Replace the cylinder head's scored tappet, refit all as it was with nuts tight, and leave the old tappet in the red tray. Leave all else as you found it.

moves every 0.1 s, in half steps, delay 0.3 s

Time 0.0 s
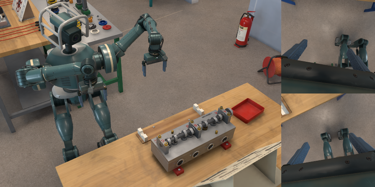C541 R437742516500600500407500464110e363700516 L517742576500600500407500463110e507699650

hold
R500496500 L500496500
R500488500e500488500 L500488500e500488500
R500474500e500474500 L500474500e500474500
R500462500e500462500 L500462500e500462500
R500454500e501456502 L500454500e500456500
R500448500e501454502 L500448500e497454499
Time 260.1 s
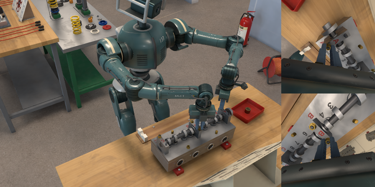C541 R564753479500600500597500477012e490700491 L598753513500600500447500415012e625702584

R500500500500608500500 L500502500500610500500
R500500500500610500500 L500502500500610500500
R500500500501610502500 L500502500500608500500e502496499
R498500501501608502500e503498501 L500502500500608500500
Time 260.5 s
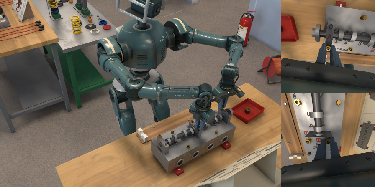C541 R564753479500600500550500413012e490700490 L598753513500600500402500480012e625702584

R498500501500608500500 L500502500500608500500
R498502501500608500500 L500502500500610500500
R498500501500610500500 L500502500500610500500
R498500501500608500500e500498500 L500502500500608500500e500502500
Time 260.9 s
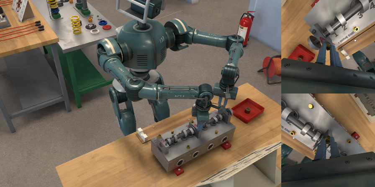C541 R564754479500600500472500404012e490700491 L599753513500600500418500557012e625701584

R498500501500610500500 L500502500500610500500
R498500501500610500500 L500502500500610500500
R499500503500608500500e502498499 L500502500500608500500e503496501
R501500502502608499500 L498502501500608500500
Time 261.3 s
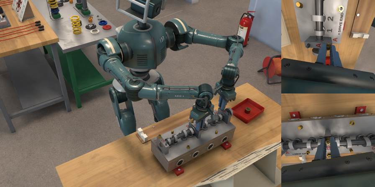C541 R564754478500600499410500456012e490700490 L599753513500600500486500599012e625702584

R501500502502610499500 L498502501500610500500
R501500502500610500500e498498501 L498502501500610500500
R501502502500608500500 L498502501500608500500
R501502502500610500500 L498502501500610500500e503494501
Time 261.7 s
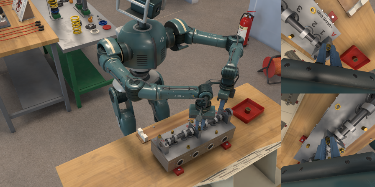C541 R564754478500600500406500535012e490701490 L599754513501600500563499578012e624702584

R500502500500610500500 L498502501500610500500
R500502500500600500510 L501502502500602500510
R500500500500562500500 L501502502501564502500
R500500500500524500500 L500500500
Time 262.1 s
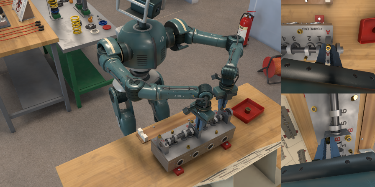C541 R564754479500600500462500592012e490701491 L599754513501600500600499508012e625701584

hold
hold
hold
R500500500500456500500e499494498 L500500500499456498500
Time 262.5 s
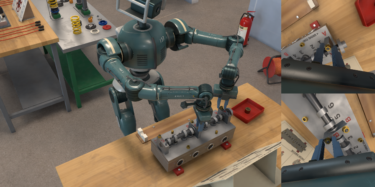C541 R564754479500600500489500599022e490701491 L598754514500600500598500479022e625702584

R500500500500410500500 L500500500499410498500
R500500500500394500500 L500500500500394500500
R500502500502392499500 L500502500500392500500
R500500500502392499500e502494499 L502500499500392500500e502496499
R500500500500394500500 L500498500500394500500
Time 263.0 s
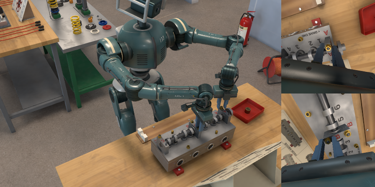C541 R564754479500600499449500586022e490701490 L598754514501600500598499521022e625702584

R500498500500392500500 L500498500500392500500
R500500500500392500500 L500500500500392500500
R500500500500392500500e500496500 L500502500500392500500e502496499
R500500500500392500500 L500500500500392500500
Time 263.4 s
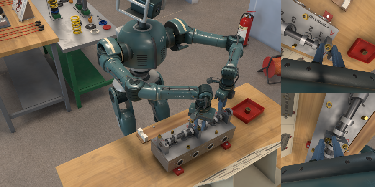C541 R564754479500600500403500523022e490701491 L599754514501600500553499585022e625702584

R500500500500392500500 L500498500500392500500
R500500500500392500500 L500500500500390500500
R500500500500392500500e499496498 L500502500500392500500
R500500500500392500500 L500500500500392500500
